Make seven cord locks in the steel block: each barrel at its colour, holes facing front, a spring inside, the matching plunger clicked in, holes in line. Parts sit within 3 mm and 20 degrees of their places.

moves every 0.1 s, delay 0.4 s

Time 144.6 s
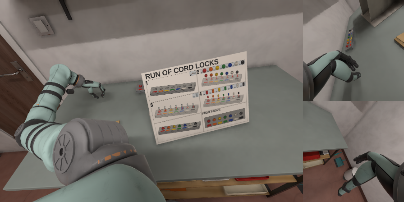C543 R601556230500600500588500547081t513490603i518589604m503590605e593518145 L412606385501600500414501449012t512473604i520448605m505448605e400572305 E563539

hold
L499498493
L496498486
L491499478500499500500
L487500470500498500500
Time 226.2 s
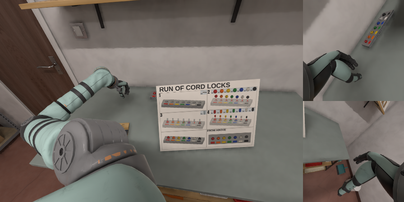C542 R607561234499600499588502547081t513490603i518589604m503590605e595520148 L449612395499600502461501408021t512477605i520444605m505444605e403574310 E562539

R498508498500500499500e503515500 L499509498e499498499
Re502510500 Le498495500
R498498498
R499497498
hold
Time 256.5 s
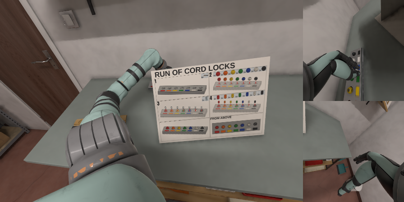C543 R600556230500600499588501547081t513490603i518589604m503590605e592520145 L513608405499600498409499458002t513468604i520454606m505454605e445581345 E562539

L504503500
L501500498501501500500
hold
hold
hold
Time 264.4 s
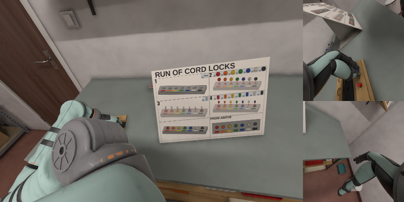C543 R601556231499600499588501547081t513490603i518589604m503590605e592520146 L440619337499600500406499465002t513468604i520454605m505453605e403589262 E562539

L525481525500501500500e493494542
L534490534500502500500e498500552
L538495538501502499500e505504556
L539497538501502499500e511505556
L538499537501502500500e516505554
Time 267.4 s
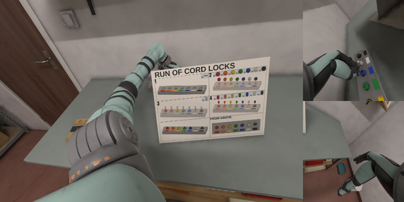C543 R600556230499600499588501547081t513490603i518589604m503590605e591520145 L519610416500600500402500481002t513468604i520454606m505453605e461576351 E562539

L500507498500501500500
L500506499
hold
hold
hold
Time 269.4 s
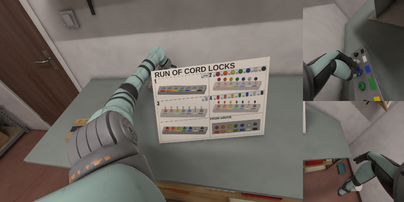C543 R600556230499600499588501547081t513490603i518589604m503590605e591520145 L519614415500600500402500481005t512470604i520453606m505451605e461578350 E562539

L499488499
L492484497500501500500m500499500
L481483494500505500500
L468485491500508500500
L457490489500510500500
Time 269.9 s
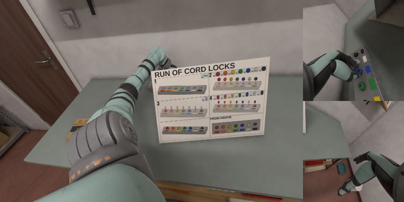C543 R600556230499600499588501547081t513490603i518589604m503590605e591520145 L519614415500600500402500481011t512472604i520448606m505449605e461578350 E562539

L451494488500512500500
L449496487500513500500
L449496487499513500500
L449496488499512501500
L453496488499512501500
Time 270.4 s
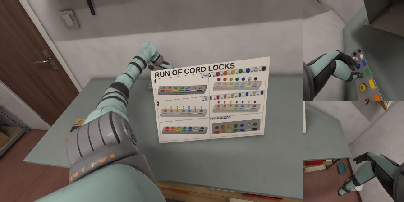C543 R600556230499600499588501547081t513490603i518589604m503590605e591520145 L506607412500600500400500492012t512472604i520448606m505448605e450576349 E562539

L460496489499513500500
L468497492500512500500
L478498494500509501500
L487498496499506501500
hold
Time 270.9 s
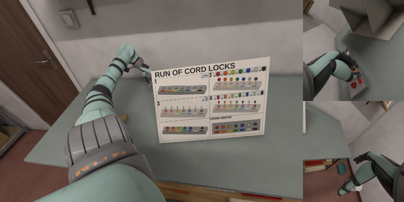C543 R600556230499600499588501547081t513490603i518589604m503590605e592520145 L477605405501600500402501517012t512472604i520448606m505448605e434572344 E562539

L498498498
hold
hold
B502496504
B506486516
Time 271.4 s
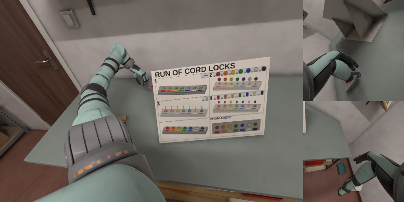C543 R600556230499600499588501547081t513490603i518589604m503590605e592520145 L469605404500600500404501529012t512472604i520448606m505448605e432570343 E562539

B510476527
B511473530
B508480521
hold
hold
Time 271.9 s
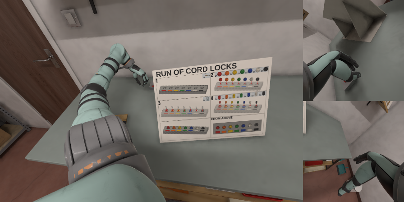C543 R601556230500600499588501547081t513490603i518589604m503590605e593520144 L469606403501600499404501529012t512472604i520448606m505448605e434570342 E562539

hold
L497501502
hold
hold
hold
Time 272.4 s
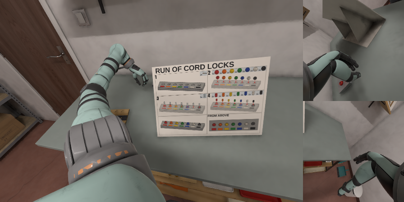C543 R600557231499600500588501547081t513490603i518589604m503590605e590520147 L468604404500600500404500529012t512472604i520448606m505448605e431570345 E562539

hold
hold
hold
L494498495
L489498490
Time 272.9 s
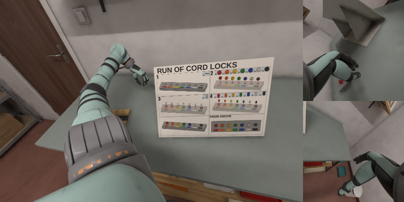C543 R600557230499600499588501547081t513490603i518589604m503590605e591520146 L468605404500600500404500529012t512472604i520448606m505448605e432570344 E562539

L480499486500498500500
L472499482500495500500
L464500477500492500500
L458501473500491500500
L456500471499491500500
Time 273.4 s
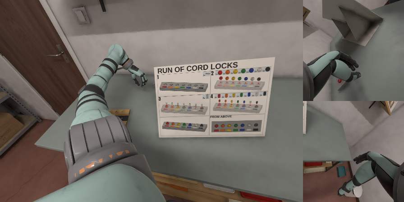C543 R600556230499600499588501547081t513490603i518589604m503590605e591520145 L465605401500600500404500529012t512472604i520448606m505448605e427571340 E562539

L456500471499491500500
L456501472499491500500e476507465
L456501472499491500500
L456501472499490500500
L456500471499490500500
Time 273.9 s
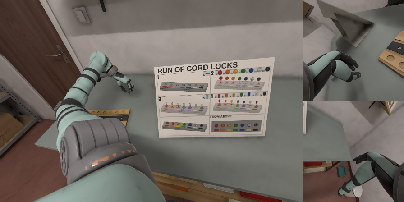C543 R600556230499600499588501547081t513490603i518589604m503590605e592520145 L444606388500600500401500513012t512472604i520448606m505448605e409574322 E562539

L456500471500491500500
L456501472500491500500e488499468
L456501472499491500500e491500470
L456500472499491501500e492498472
L457501472500490501500e493498474
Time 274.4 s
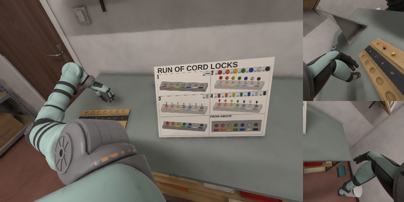C543 R600556230499600499588501547081t513490603i518589604m503590605e592520146 L422606374501600500400501496012t512472604i520448606m505448605e400576305 E562539

L459503473500490500500e495498476
L465509477500491500500e498502482
L474514483500491501500e501507486
L486515491499492501500e504511492
L496512497499494500500
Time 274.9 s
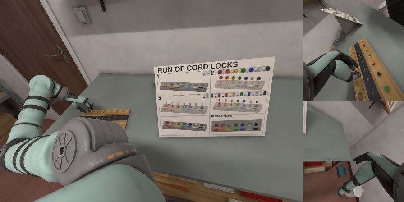C543 R600556230500600499588501547081t513490603i518589604m503590605e592520146 L398608359500600501402500478012t512472604i520448606m505448605e395575289 E562539

L500506499500497500500
hold
L500499499
hold
hold
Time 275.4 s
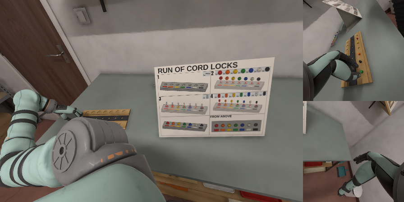C543 R601556231500600499588501547081t513490603i518589604m503590605e592520146 L387615352501600500407501463012t512473604i520448606m505448605e396579282 E562539

hold
hold
L501498500
hold
L500499500
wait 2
L500502498
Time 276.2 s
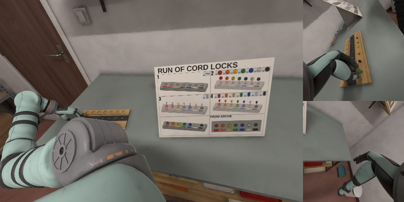C543 R601556231500600499588501547081t513490603i518589604m503590605e592520146 L387616352500600500407500463012t512473604i520448606m505448605e396580282 E562539

L501506498
L501508498500500501500
L500507499
L500503499
L500500499
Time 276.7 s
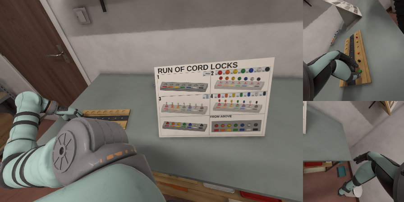C543 R601556231500600499588501547081t513490603i518589604m503590605e592520146 L387617351500600500407501463012t512473604i520448606m505448605e396580282 E562539

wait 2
Lt500496500i500506500m500504500
hold
Lt500496500i500506499m500504500
Lt500496500i500507499m500504500
Lt500496500i500505500m500504500
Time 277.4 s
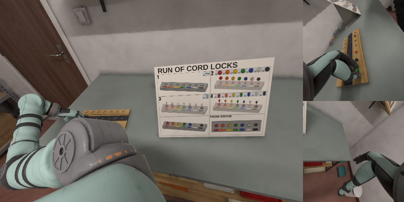C543 R601556231500600499588501547081t513490603i518589604m503590605e592520146 L387620351500600500407500463011t512472604i520449606m505449605e397582282 E562539

Lt500499500i499500500m501500500
Li499499499m500499499
hold
L500498500i500499499
L500497500
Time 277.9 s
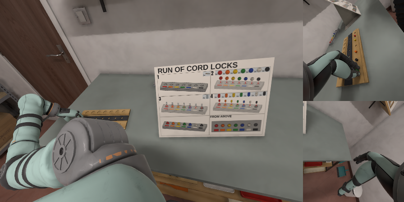C543 R601556231500600499588501547081t513490603i518589604m503590605e592520146 L387620351500600500407500463002t512468605i521456606m505453606e397582282 E562539

L500493499
L500488499i500501500m500501500
L504482501500499500500
L510476505500497500500
L521477511500496499500
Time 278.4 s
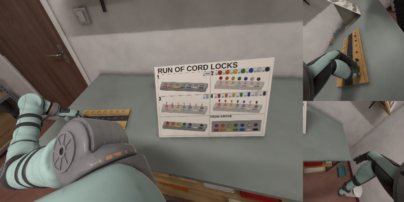C543 R601556231500600499588501547081t513490603i518589604m503590605e592520146 L387619351499600500407500463003t512469605i520454605m505452605e397582282 E562539

L534483517500495499500e501502506
L542491521500494500500e505510509
L544496523500494500500e506511512
L545498524501494499500e507511515
L545498524501494499500e508511518
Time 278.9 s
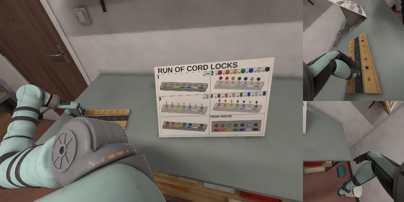C543 R601556231500600499588501547081t513490603i518589604m503590605e592520146 L397609356500600500409500457003t512469605i520455605m505452605e395578282 E562539

L545498523500494499500e509511519
L545499523500494499500
L545498523501494500500
L545498523501494500500
L545498523501494499500e514507528
